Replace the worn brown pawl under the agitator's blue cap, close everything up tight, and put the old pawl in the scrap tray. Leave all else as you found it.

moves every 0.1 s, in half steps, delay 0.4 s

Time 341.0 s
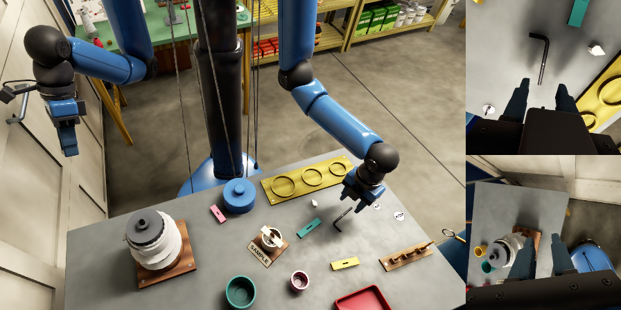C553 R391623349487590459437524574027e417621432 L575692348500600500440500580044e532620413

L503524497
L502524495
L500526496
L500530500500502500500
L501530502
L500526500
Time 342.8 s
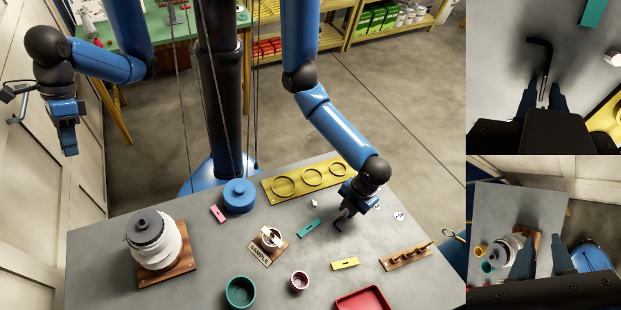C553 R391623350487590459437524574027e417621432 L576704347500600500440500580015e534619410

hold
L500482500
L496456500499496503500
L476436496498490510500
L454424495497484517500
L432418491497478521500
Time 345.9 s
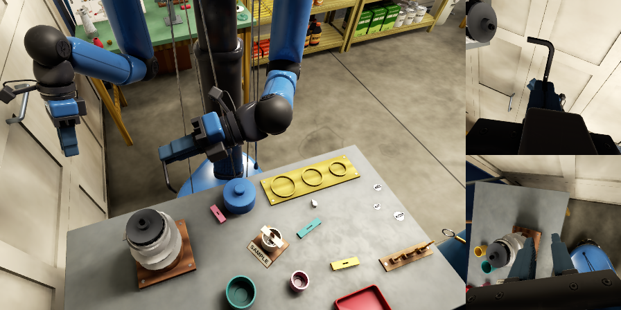C553 R391623349487590459437524574027e417621431 L449604332405520476485403479006e524621419

L470478496505498511500
L491492500502500504500
hold
hold
R500502500 L500502500
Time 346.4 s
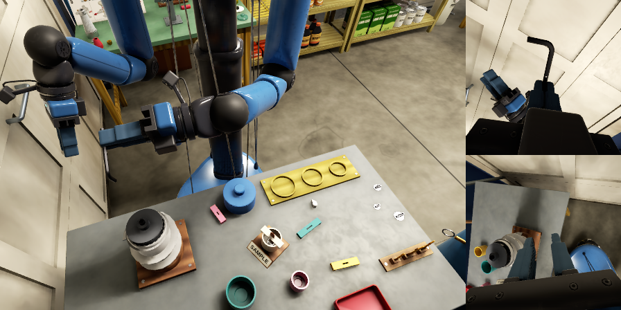C553 R391623349487590459437524574027e417621431 L430590329403501475507406468006e518620411

R500512500e500512500 L500510500e500512500
R500524500e499526498 L500524500e499524498
R500534500e499536498 L500534500e499536498
R500542500e501540502 L500542500e500540500
R500552500e502542510 L500552500e502542504
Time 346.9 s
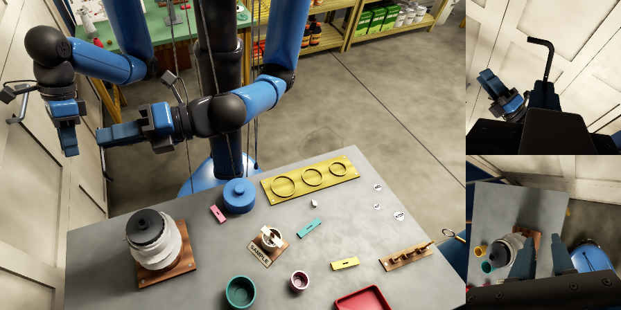C553 R391623349487590459437524574027e417621432 L429590329403500475509406467006e518620410

R501546502e502540505 L500548500e501542502
R501542502e501540502 L500542500e500540500
R500540500e500540500 L500540500e500540500
R500538500e499540498 L500538500e500540500
R500536500e499540498 L500538500e500540500
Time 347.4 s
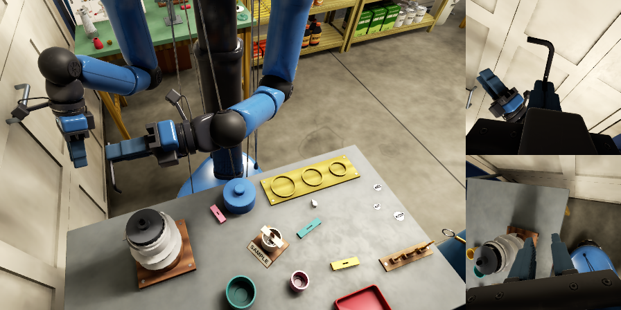C553 R391635349487591460437524574027e418630433 L429602329403500475509406467006e518629411

R500538500e500540500 L500538500e500540500
R500540500e500540500 L500538500e500540500
R500538500e500540500 L500538500e500540500
R500536500e499540498 L501538502e500540500
R500538500e499540498 L501538502e500540500
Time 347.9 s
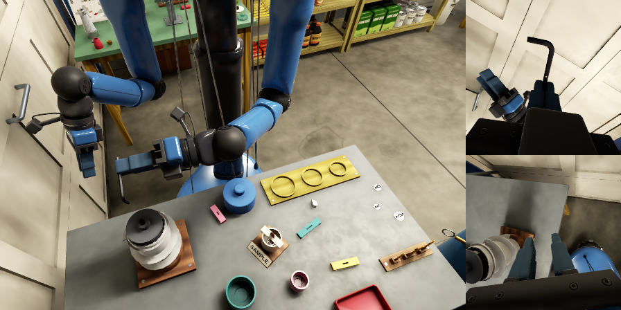C553 R391646349487590459437524574027e418642433 L429613329403500475509406467006e518641411

R500540500e500540500 L500538500e500540500
R500540500e500540500 L500538500e499540498
R501536502e499540498 L500536500e499540498
R501528502e498540492 L500528500e498540496
R500516500e498528490 L500518500e498528496
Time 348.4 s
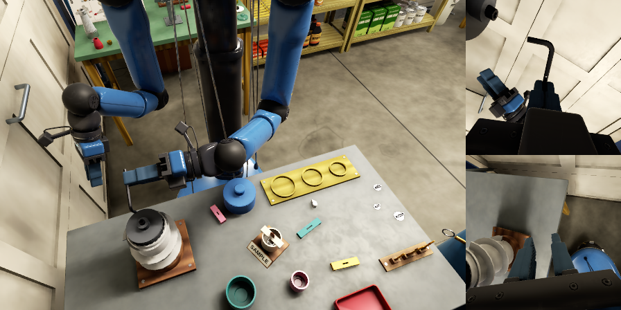C553 R391658349487590459437524574027e418653433 L429624329403500475509406467006e518652411

hold
hold
hold
hold
hold
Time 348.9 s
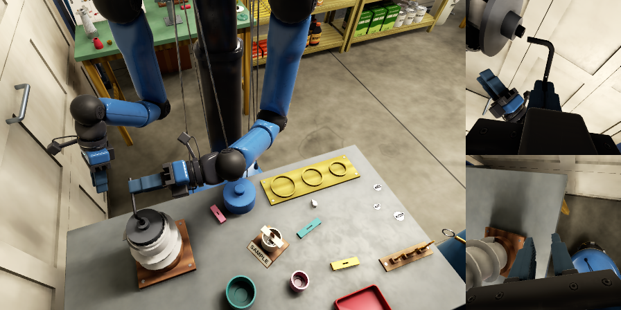C553 R391665349487590459437524574027e417663431 L429632329403500475509406467006e518662410

L500506500
L502510499
L502512499
L500510500
L499506498
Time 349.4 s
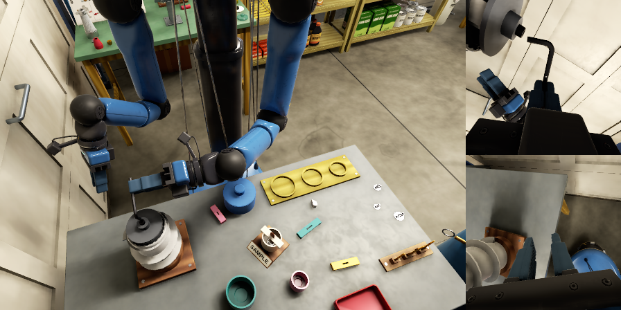C553 R391665349487590459437524574027e417663431 L429632329403500475509406467006e518662410

L500506496
L501506493
L501504493
hold
hold
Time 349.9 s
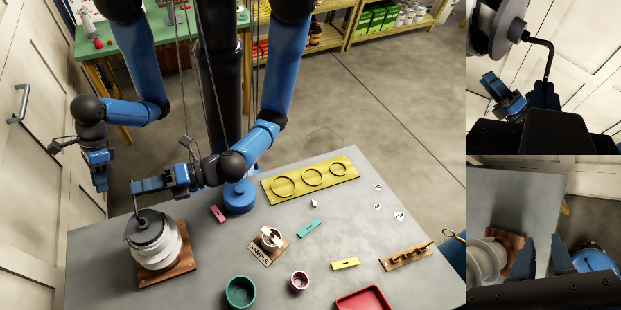C553 R391665349487590459437524574027e417663431 L429634329403500474509406468006e518662411

hold
L499512503487500495500
L498520510472500491500
L497524512469498490500
L498524510472498491500
L497522508474500492500
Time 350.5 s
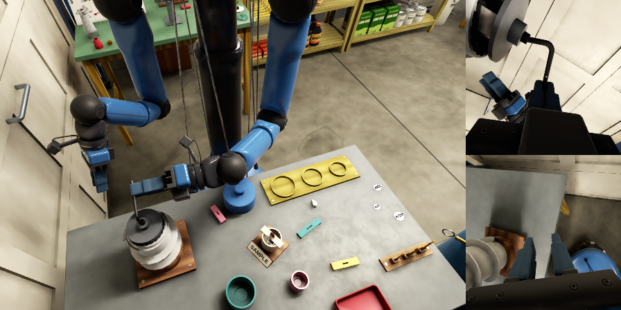C553 R391665350487590459437524574027e417663432 L429634328403499475509406467006e518662410

L498518505479498492500
L494512501489490494500
L489504496497480497500
L489502494500476500500
L489502494500476500500
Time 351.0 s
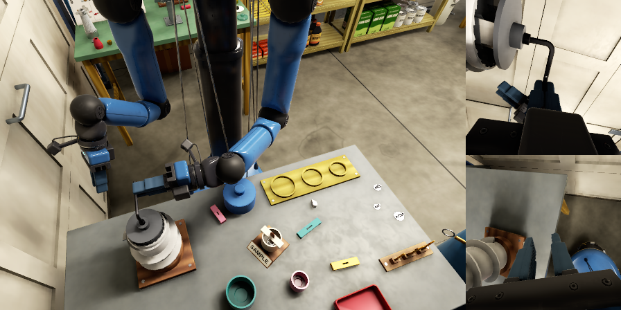C553 R391665349487590459437524574027e417663431 L428639332403499475502400495006e520663414

L488502492502478499500
L488502492502478499500
L487502491500476500500
L487502491501476502500
L489502490501478502500
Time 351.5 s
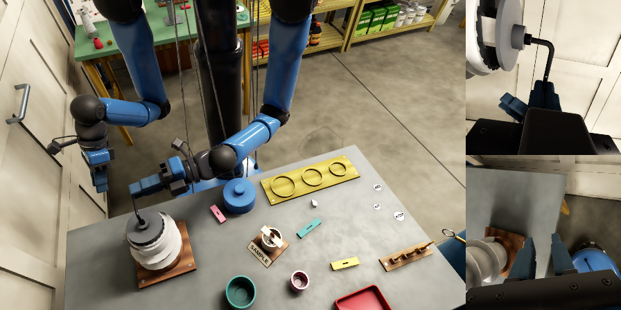C553 R391665349487590459437524574027e417663431 L426640331408500460500400500006e521663419

L489502490500478500500
L489502490502478499500
L489502490502478499500
L489502490501478502500
L491502489501478502500
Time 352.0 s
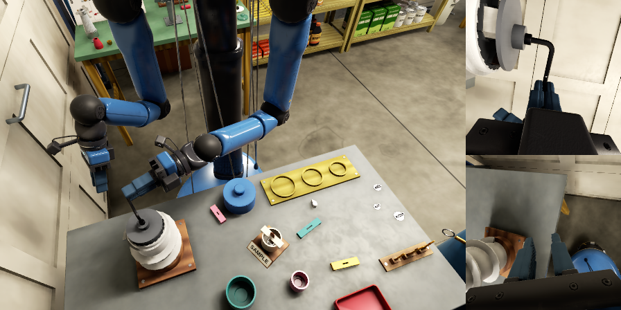C553 R391665350487590459437524574027e417663431 L422640329421500439500400500006e521663420

L491500489503478501500
L492500488503478501500
L495500494501488502500
hold
hold
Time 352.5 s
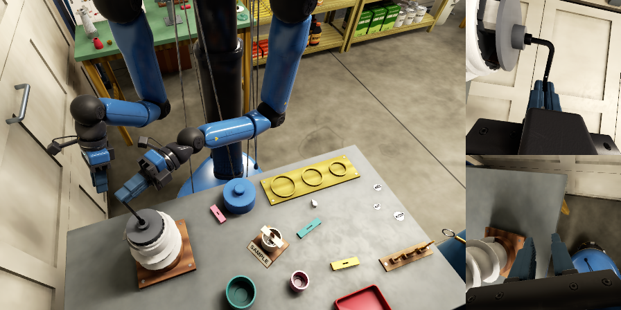C553 R391665349487590459437524574027e417663431 L420640326437500422499400501006e517663418

L502500504499506498500
L502498505498510496500
L502494505499508498500
L501490502
L500488500
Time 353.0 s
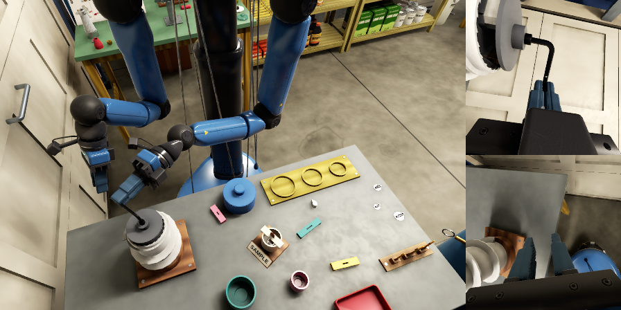C553 R391665349487590459437524574027e417663431 L419640324445500416500400500006e514662417

L500486500
L500488500501500502500
L502488499
L502492499501500502500
hold
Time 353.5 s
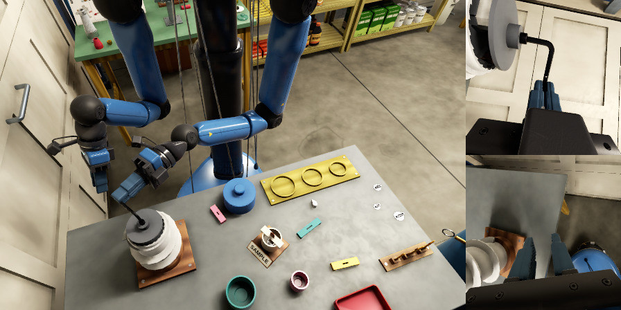C553 R391665349487590459437524574027e417663431 L419638325441500420498400501006e515663417

hold
R500498500 L500498500
R500488500e500490500 L500488500e500490500
R500476500e501476502 L500476500e500476500
R500466500e501464502 L501466502e501464502
R501456502e499460498 L501456502e500460500
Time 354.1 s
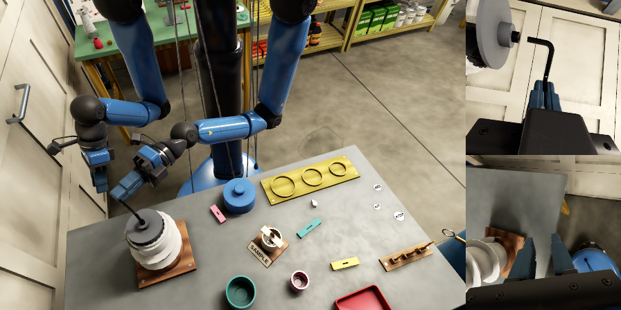C553 R391665349487590459437524574027e417663431 L419636325441500420500400500006e515663417

R501446502e498460490 L501446502e497458497
R500452500e498460495 L500452500e497460499
R500460500e500460500 L500460500e500460500
R500462500e501460502 L500462500e500460500
R500460500e500460500 L500460500e500460500
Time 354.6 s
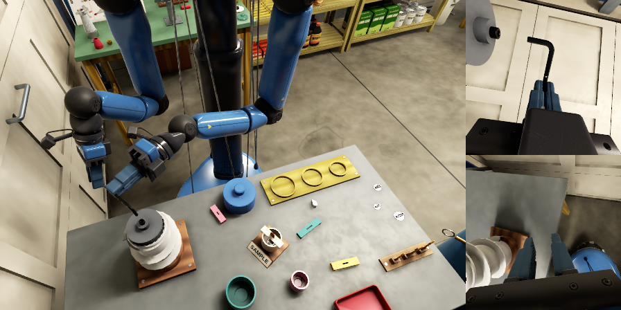C553 R391657349487590459437524574027e417656431 L419628325441500420500400500006e515656417

R500460500e500460500 L500458500e500460500
R500458500e500460500 L500458500e500460500
R500458500e500460500 L500458500e500460500
R500460500e501460502 L500460500e500460500
R500462500e502460504 L500462500e501460502
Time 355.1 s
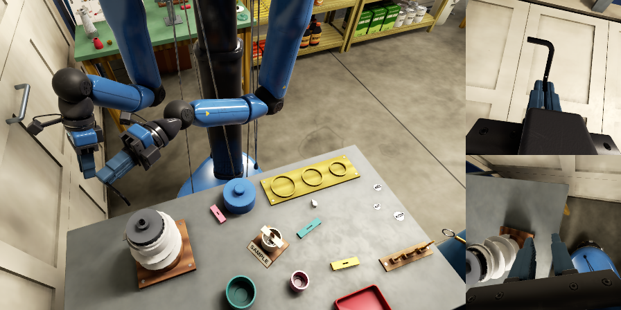C553 R391645349487590459437524574027e417645430 L419616325441500420500400500006e514644416

R501462502e502460504 L501462502e501460502
R501460502e501460502 L501460502e501460502
R500460500e500460500 L500460500e500460500
R500462500e501460502 L500462500e500460500
R500472500e502460510 L500470500e503460503
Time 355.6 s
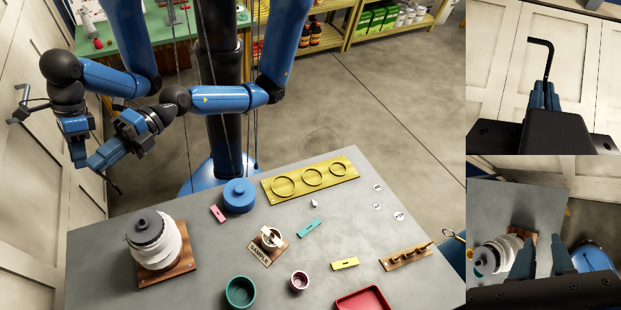C553 R391634349487590459437524574027e417634430 L419605325441500420500400500006e514633416

R500482500e502472510 L500482500e503472503
hold
hold
hold
hold
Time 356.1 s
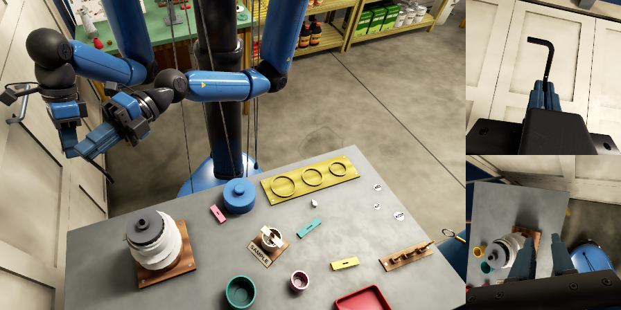C553 R391624349487590459437524574027e417622431 L419595325441500420500400500006e515622417

hold
L526514504500500491500
L554532504502500481500
L580546501505502472500
L596556498505502463500
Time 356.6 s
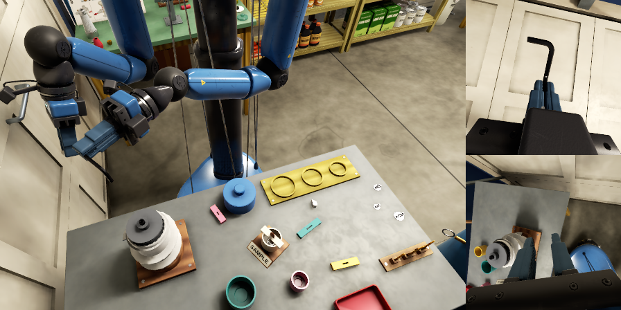C553 R391623349487590459437524574027e417621431 L419594325441500420500400500006e515620417

L606562496507504457500
L607562493508506455500
L605562494506508455500
L608562495507512453500
L609562498507514453500
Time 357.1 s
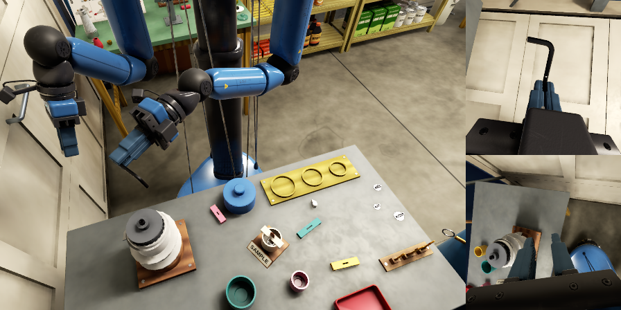C553 R391623349487590459437524574027e417621431 L435604325441515421479402497006e525621424

L609562503509516452500
L611560507509518452500
L612562508509522452500
L611564511510524454500
L610564516511526456500
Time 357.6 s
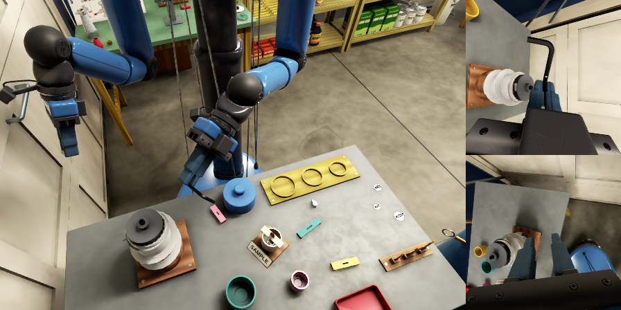C553 R391623349487590459437524574027e417621431 L465622324446545428439421496006e530620435

L609564518511528456500
L610564520513528457500
L611564522514530458500
L609564523513532461500
L607566523515532465500
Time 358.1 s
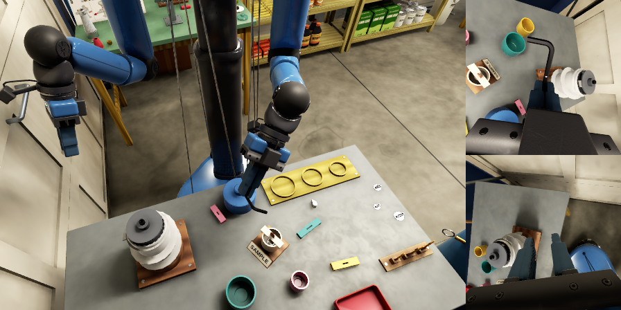C553 R391623349487590459437524574027e417621431 L496639328457571444412453508006e525620437

L607568523515532467500
L607570523516534468500
L606570524515534469500
L604570525516534473500
L604572525517534475500
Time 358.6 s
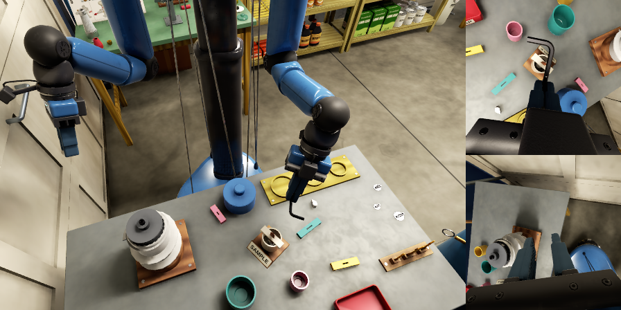C553 R391623349487590459437524574027e417621431 L526656334472589464407484532006e523621431

L601574524516532477500
L597578524515530480500
L587580522516530482500
L572578518514526483500
L549566511509520487500
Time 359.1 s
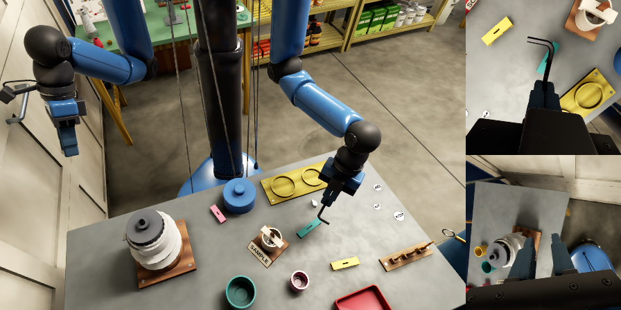C553 R391623349487590459437524574027e417621431 L554676341487598484420499560006e526621422

L527552505506514493500
L512538503
L504526500501500497518
L500514500501500497500
hold
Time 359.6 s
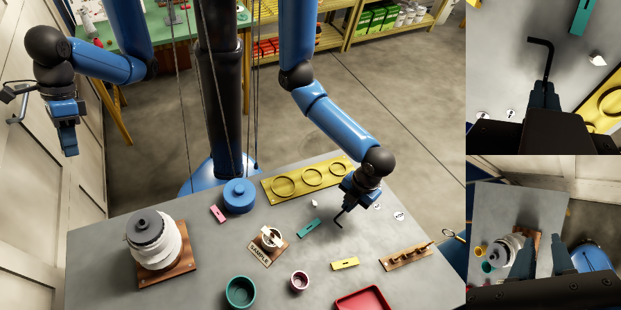C553 R391623349487590459437524574027e417621431 L574697347498600498438500579006e532620412

hold
hold
hold
hold
L500500500
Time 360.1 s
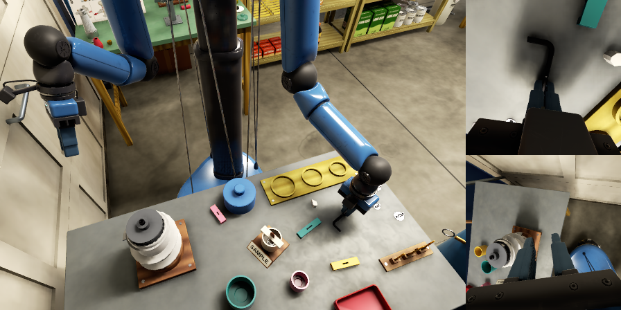C553 R391623349487590459437524574027e417621431 L576704347500600500440500580008e534620410

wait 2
L498476501500504500500
L493450499500510500500
L475430494500524500500
L454420490500536500500
L434418486500544500500
L417426483501548502500
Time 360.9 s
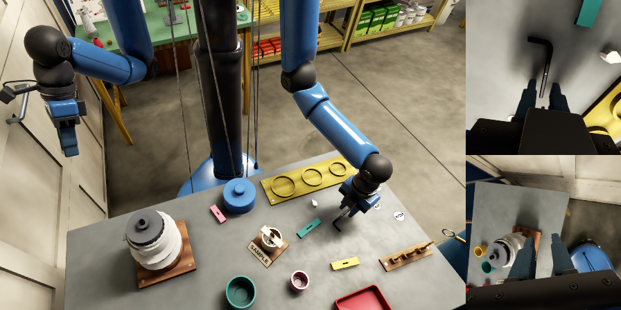C553 R391623349487590459437524574027e417621431 L576700347500600500442500582024e533620411

L408434481501552502500
R500500500 L404440478500554500500
L400448478501556502500
L395454478501556502503
L394456476501558502500
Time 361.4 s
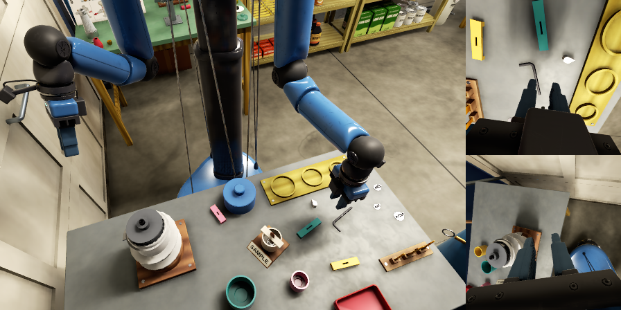C553 R391623349487590459437524574027e417621431 L561681344500600500472500596024e528621417

L392460475501560502500
L392466475500560500500
L390470476500560500500
L389472474501562502500
L389474474501562502500
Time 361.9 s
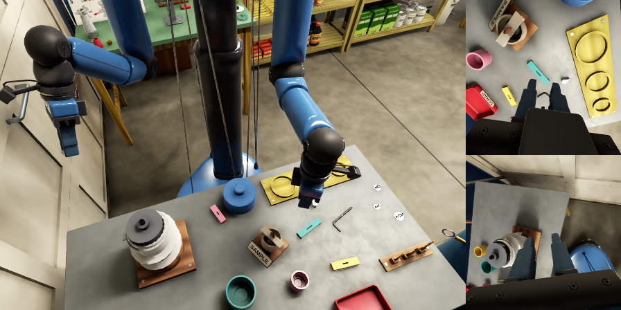C553 R391623349487590459437524574027e417621431 L531665337500600500530500595026e525621416

L387476475501562502500
L386478473501560502500
L387478475501558502500
L387476475501560502500
L390474476500558500500
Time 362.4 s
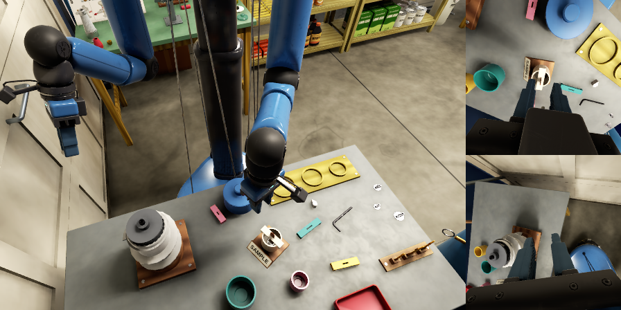C553 R391623349487590459437524574027e417621431 L504658331501600500574500567027e521619406

L390472476498556501500
L391470477499554503500
L391468477501550502500
L393466478500548500500
L400466480498544501500
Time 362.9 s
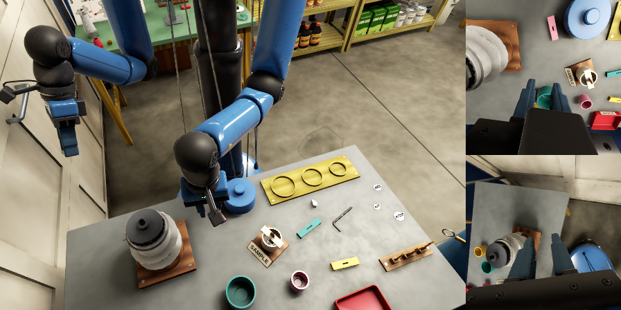C553 R391623349487590459437524574027e417621431 L470650323501600500599499511027e508614392

L416474484499536503500
L435484488501526502500
L464502492500516500500
L485514496
L497512499499502503500
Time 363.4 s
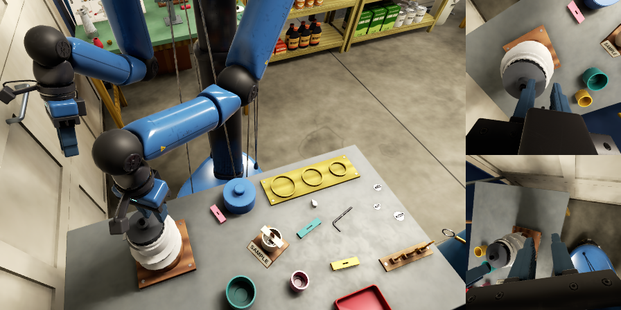C553 R391623349487590459437524574027e417621431 L441642317501600500594499465027e490602379

hold
L503502501500500500500
L500500500
hold
hold
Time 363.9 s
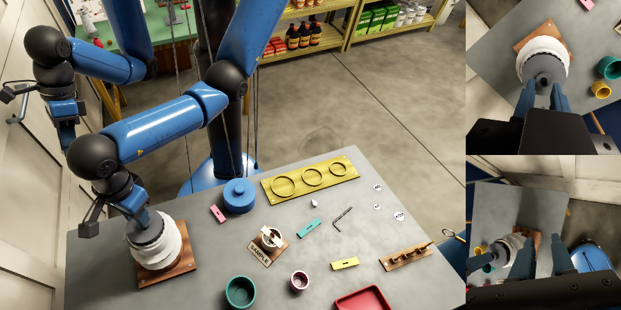C553 R391623349487590459437524574027e417621431 L433643316500600500589500455027e484596376

hold
L501506502500500500497
L501514502
L500522500
L499524498
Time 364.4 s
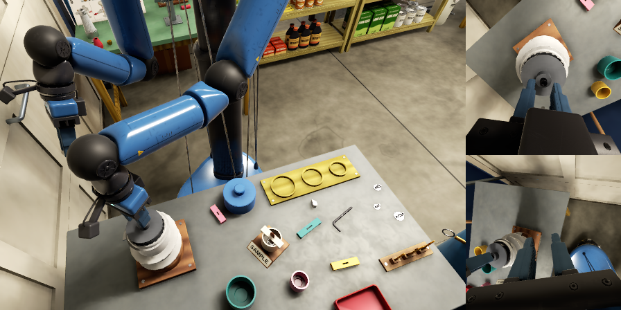C553 R391623349487590459437524574027e417621431 L433643316500600500589500455027e484596376

L500514500
hold
hold
L500500500500500500476
hold
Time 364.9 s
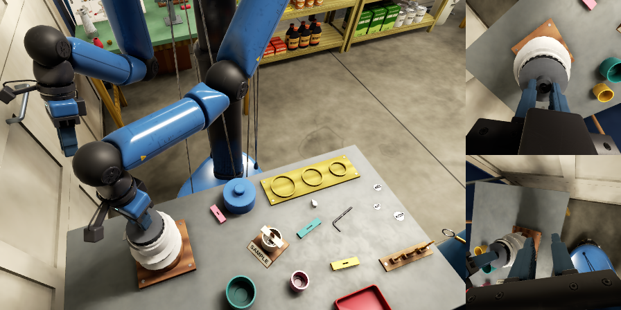C553 R391623349487590459437524574027e417621431 L433648316500600500589500455024e484597376

hold
hold
hold
hold
L500500500500450500500
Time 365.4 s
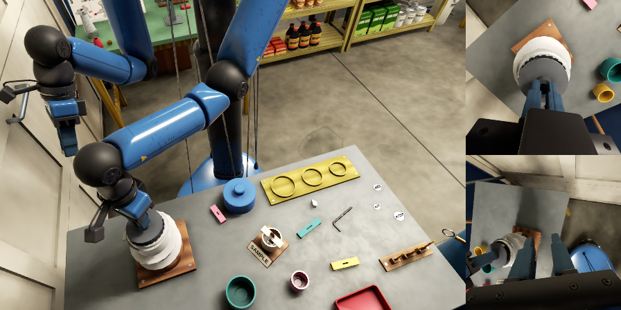C553 R391623349487590459437524574027e417621431 L433648316500600500590500455012e484597376

L500498500500400500500
L498498501500386500500
L498498501500384500500
L498498501500384500500
L498498501498384501500
L498498501498384501500
L498498501500384500500
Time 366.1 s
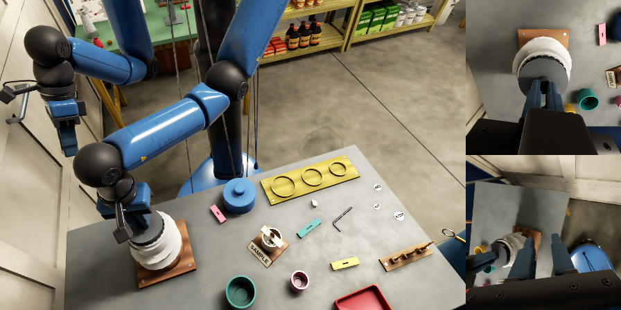C553 R391623349487590459437524574027e417621431 L433648316500600500597500524012e484597376

L498498501501384502500
L498500501501384502500
L498500501500384500500
L498500501500384500500
L498498501500384500500
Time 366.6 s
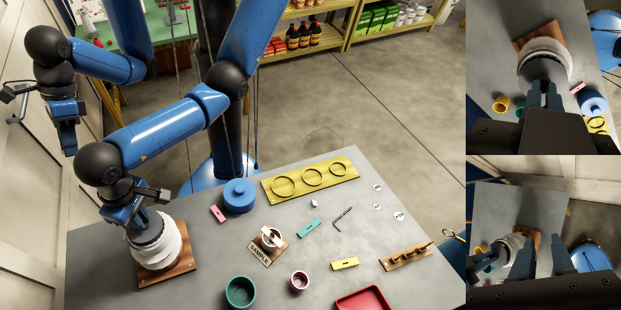C553 R391623349487590459437524574027e417621431 L433648316500600500521500598012e484597376

L498498501500384500500
L498498501500384500500
L498498501498384501500
L498498501498384501500
L498498501500384500500
